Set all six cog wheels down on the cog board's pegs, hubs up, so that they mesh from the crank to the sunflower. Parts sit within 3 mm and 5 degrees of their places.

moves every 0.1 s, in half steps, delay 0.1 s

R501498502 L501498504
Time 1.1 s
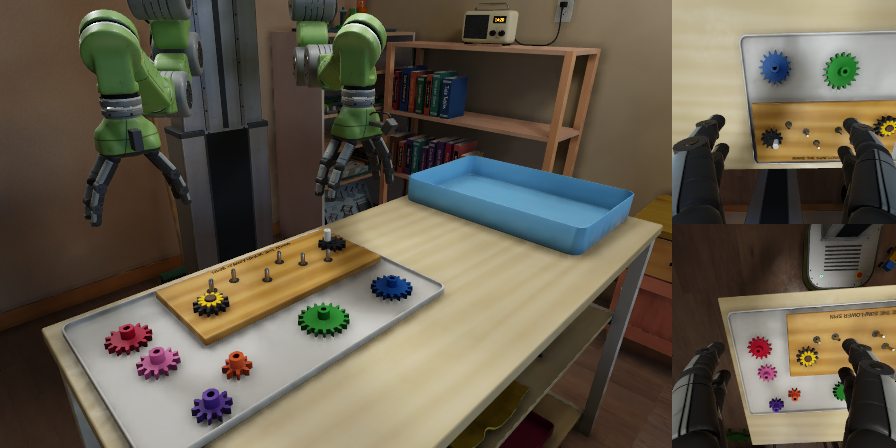C524 R418568431500600500576500565126t518426647i518574647m482574647r482426647e410533502 L510568460500600500424500435126t518574647i518426647m482426647r482574647e494521534

R507500504t500506500i500494500m500494500r500506500 L509498508500498500500
R518502505500502500500t500512500i500489500m500489500r500511500 L521498515500494500500
R531506507498504499500t500511500i500489500m500489500r500511500 L543500527500490500500
R547508509498504499500t500509499i500490499m500490499r500510499 L564498540500484500500
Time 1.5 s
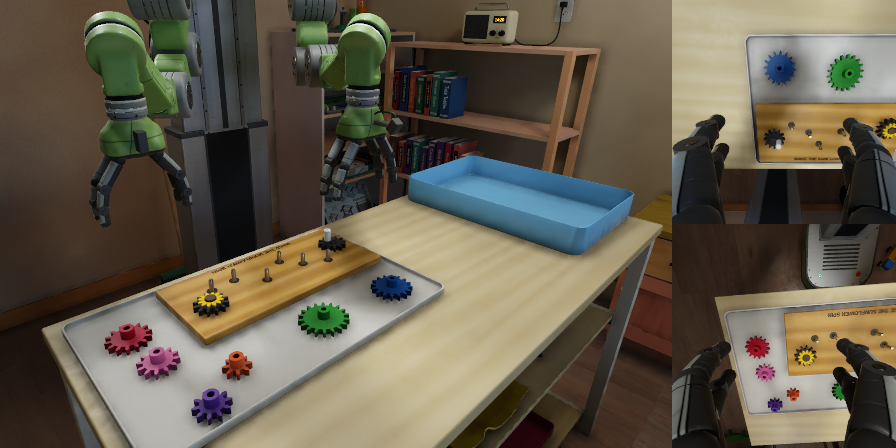C524 R421569431500600500577500564110t518437647i518563647m482563647r482437647e411535502 L516568462500600500427500432126t518574647i518426647m482426647r482574647e496521535

R562510511498504499500t500506500i500489500m500489500r500511500 L577500548500478500500
R572514510498506499500t500505500i500489500m500489500r500511500 L584498550500476500500
R576516511499508498500t500505500i500488500m500488500r500512500e513512494 L588500551500476500500
R576516511499508498500t500507500i500489500m500489500r500511500e513504494 L589500553500476500500
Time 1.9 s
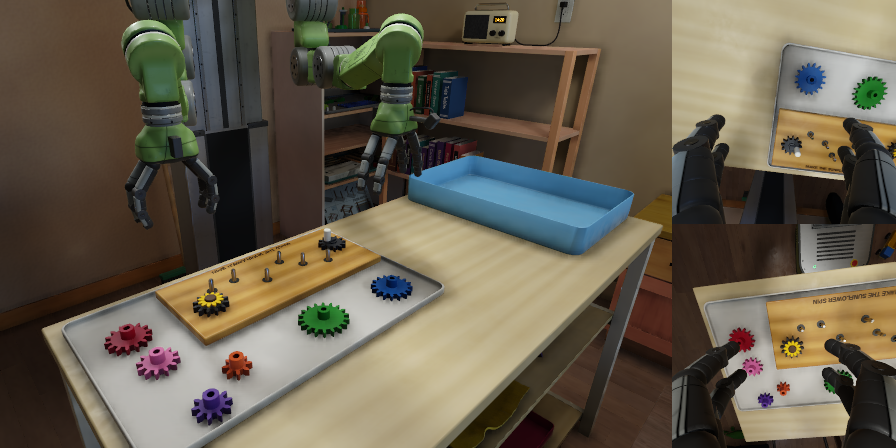C524 R434572432501600499579500561092t518444647i518552647m482552647r482448647e413538502 L531568471500600500438500422126t518574647i518426647m482426647r482574647e500522540

R576516511497508497500t500508500i500489500m500489500r500511500e515504495 L589498553499474498500
R579516512497508497500t500508500i500488500m500488500r500512500e517506495 L587498554501474498500
R577516513497508497500t500509500i500488500m500488500r500512500e519502492 L586498552502474499500
R576516511497508497500t500509500i500488500m500488500r500512500e522502489 L588500551500476500500
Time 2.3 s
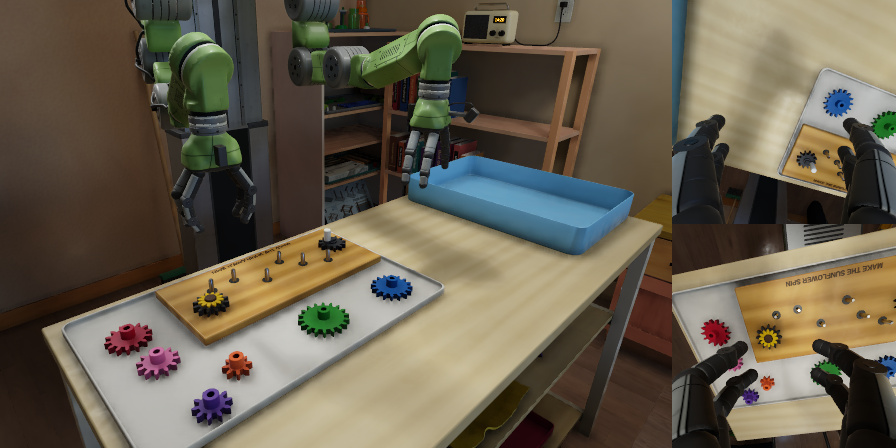C524 R454577435501600497583501555065t518455647i518536647m482536647r482464647e417539500 L553568484499600500457500410126t518574647i518426647m482426647r482574647e509522545

R578516510497508497500t500509500i500488500m500488500r500512500 L583500547499478498500
R578516510497508497500t500511500i500495500m500495500r500505500 L568498540501482498500
R576514511497508497500t500512500i500495500m500495500r500505500 L550498529502486499500
R576516511497508497500i500499500m500499500r500501500 L531498520500492500500
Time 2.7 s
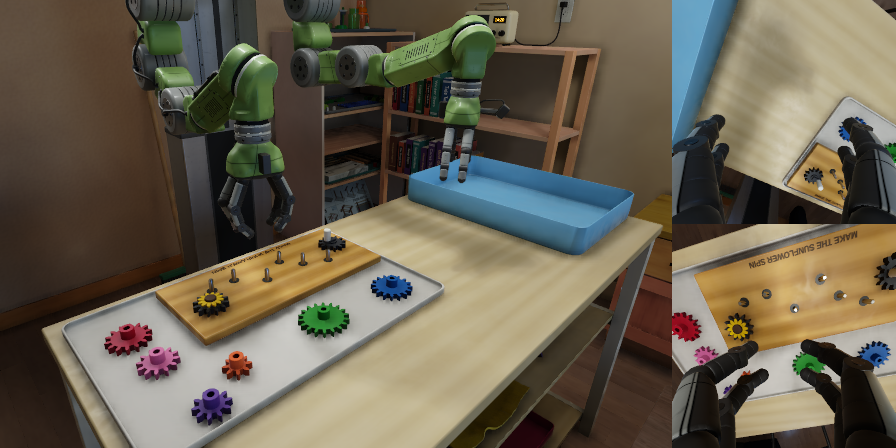C524 R469580436502600495586501551045t518466647i518527647m482527647r482473647e422540498 L568568492500600500469500405126t518574647i518426647m482426647r482574647e515522546

R576516511497510497500t500502499i500492498m500492498r500508498 L514498511499496498500
R574516510497510497500t500502500i500499500m500499500r500501500
R574516510497508497500t500503499i500497499m500497499r500503499
R576514511497508497500t500507498i500494498m500494498r500506498
